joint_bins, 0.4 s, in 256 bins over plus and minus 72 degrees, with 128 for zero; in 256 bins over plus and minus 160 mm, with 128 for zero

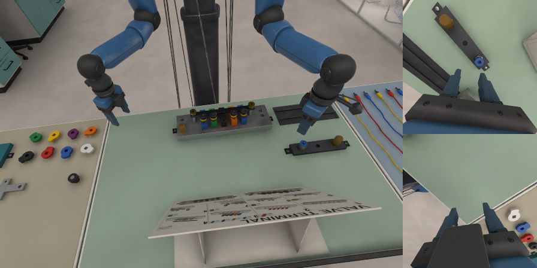R joints 24 -12 108 0 -97 -90, 337 -328 87, 0 0 -100, 92 -40 0, 60. L joints 19 5 93 0 -99 -155, 444 340 100, -1 -1 -100, 70 -71 0, 42. Torso joints 830. Base. Camera 870 23 659, -60 -5 -80, 1 100 -7

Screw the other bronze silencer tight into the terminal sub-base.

128 128 128 128 128 128 163 147 143 106 128 135 134 113 128 128 128 128
